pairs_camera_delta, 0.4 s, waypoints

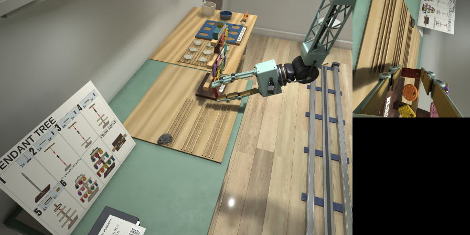R 187 -113 1160, -92 22 32, -37 -77 -52, 60. Base. Camera 1656, 0 -73 -68

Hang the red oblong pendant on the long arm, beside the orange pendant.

position x=-7 y=+4 z=+8 rotation rx=+3.4 ry=-6.6 rz=+7.1 grip=-4 | base forward=+0 left=+0 turn_left=+0.0
